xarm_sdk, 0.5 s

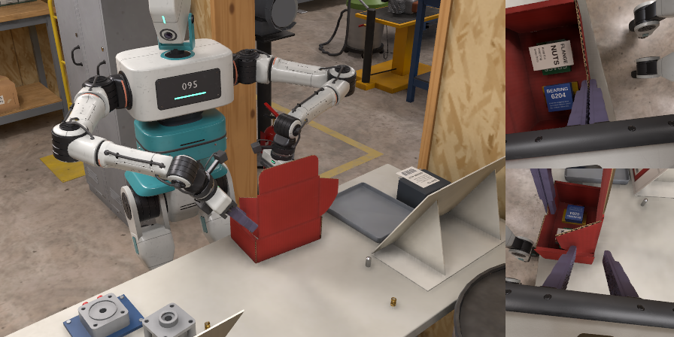R 534 -22 961, -4 64 -77, 100 4 -2, 50. L 403 129 876, 1 -21 -98, -100 -4 -1, 2. Base. Camera 1652 -584 1812, -77 41 -49, 47 88 -2
right.set_servo_cartesian([534.2, -21.5, 960.8, -178.5, -39.7, 91.4])
right.set_gripper_position(332)
left.set_servo_cartesian([402.8, 128.6, 876.4, -179.7, -12.1, -87.9])
left.set_gripper_position(15)
base.move(0.0, 0.0, 0.0)

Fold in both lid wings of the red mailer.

right.set_servo_cartesian([545.0, 29.6, 960.7, -178.3, -39.8, 91.3])
right.set_gripper_position(78)
left.set_servo_cartesian([402.4, 128.5, 870.5, -179.9, -12.0, -87.9])
left.set_gripper_position(1)
